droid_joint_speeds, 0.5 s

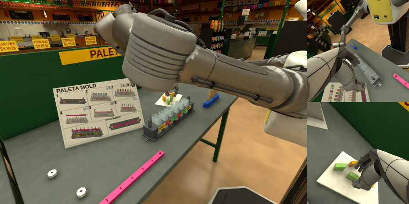R joints 64 49 -69 100 47 -60 55, 733 -143 865, 0 0 -100, 95 30 0, 34, tips 14 25 134, 25 76 135, 7 74 136, -11 43 71. L joints 94 81 -73 94 142 -86 -65, 569 317 1122, 0 0 -100, 22 97 0, 64, tips 12 -10 134, 26 -91 135, 7 -91 135, -11 -44 71. Torso joints 662. Base. Camera 122 742 1328, 60 -67 -44, -75 -67 -1

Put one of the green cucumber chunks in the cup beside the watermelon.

[-0.04, -0.02, -0.01, -0.03, -0.05, 0.03, 0.00, 0.83, 0.002, 0.012, 0.000, 0.000, -0.015, 0.000, 0.000, -0.018, 0.000, 0.000, 0.000, 0.000, 0.00, 0.00, 0.00, 0.00, 0.00, 0.00, 0.00, 0.37, 0.000, 0.000, 0.000, 0.000, 0.000, 0.000, 0.000, 0.000, 0.000, 0.000, 0.000, 0.000, 0.000, 0.000, 0.000, 0.000]
